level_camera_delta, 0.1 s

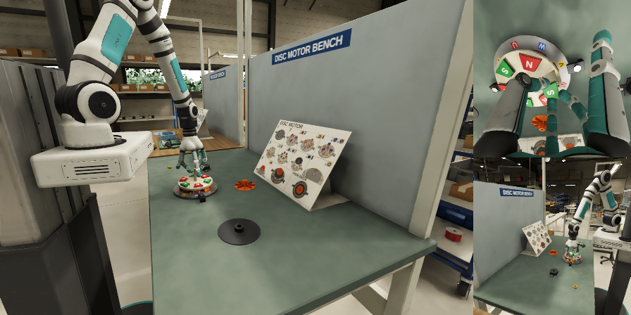R -193 313 889, 6 100 -6, 76 0 65, 24, tips 0 -20 145, 96 -32 142, 11 16 145, -13 17 146, -94 -31 144. Base. Camera 389, 0 28 96, 100 1 0

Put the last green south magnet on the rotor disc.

R493506496499494500486t500506497i503500498m496496498r505495497l500500500 B500500500
